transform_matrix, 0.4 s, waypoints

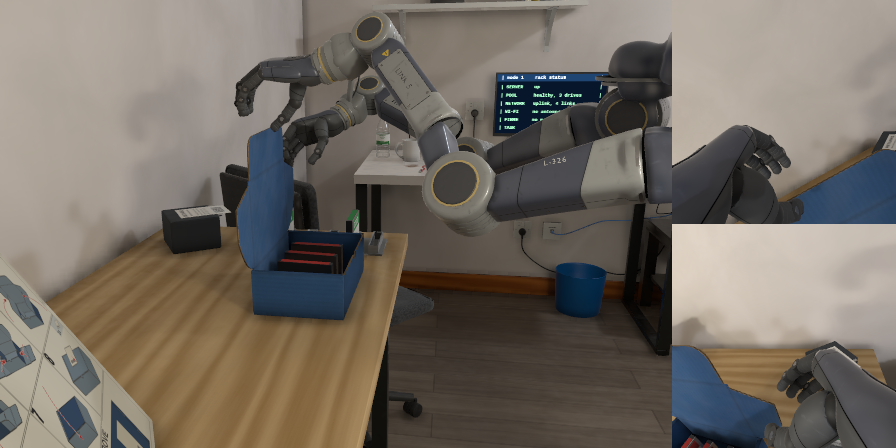R 694 -330 1017, 8 76 -65, 100 -4 7, 38, tips 15 20 124, 21 74 125, 4 73 125, -13 74 122, -27 76 109. L 702 -103 1127, 50 -14 -85, -86 0 -51, 38, tips 15 -20 125, 21 -73 125, 4 -73 125, -12 -74 122, -27 -76 109. Base. Camera 391 929 1238, 17 -95 -27, -98 -17 -1
right matrix: -0.028 0.996 0.081 0.694 0.654 -0.043 0.756 -0.330 0.756 0.074 -0.650 1.017; gripper: 0.038; thumb: 0.015 0.020 0.124; index: 0.021 0.074 0.125; middle: 0.004 0.073 0.125; ring: -0.013 0.074 0.122; little: -0.027 0.076 0.109
left matrix: -0.069 -0.862 0.503 0.702 -0.990 -0.002 -0.141 -0.103 0.122 -0.508 -0.853 1.127; gripper: 0.038; thumb: 0.015 -0.020 0.125; index: 0.021 -0.073 0.125; middle: 0.004 -0.073 0.125; ring: -0.012 -0.074 0.122; little: -0.027 -0.076 0.109
base: 0.000 0.000 0.000

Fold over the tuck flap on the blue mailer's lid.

right matrix: -0.007 0.995 0.098 0.698 0.645 -0.070 0.761 -0.321 0.765 0.068 -0.641 1.014
left matrix: -0.070 -0.861 0.503 0.703 -0.990 -0.002 -0.140 -0.102 0.122 -0.508 -0.853 1.127; little: -0.028 -0.076 0.109
